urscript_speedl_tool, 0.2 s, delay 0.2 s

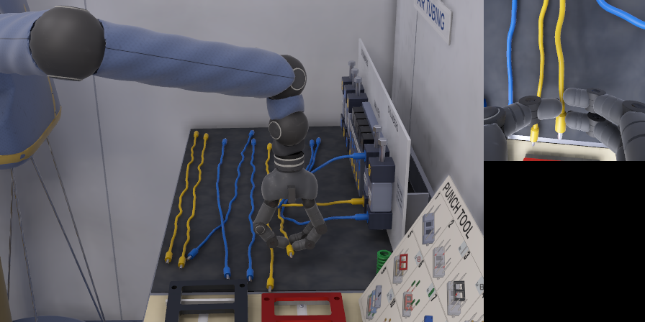R 77 778 1329, 1 100 -4, 100 -1 3, 2, tips 0 -14 159, 15 8 160, -15 12 160. Base. Camera 821, -1 40 92, 100 3 0

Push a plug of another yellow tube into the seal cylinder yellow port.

speedl(in_tool([0.019, 0.004, -0.082, 0.00, 0.00, 0.00]), a=5)
rq_move(255)
set_thumb([0.000, 0.000, 0.000])
set_index([0.000, 0.000, 0.000])
set_middle([0.000, 0.000, 0.000])
set_base([0.000, 0.000, 0.00])
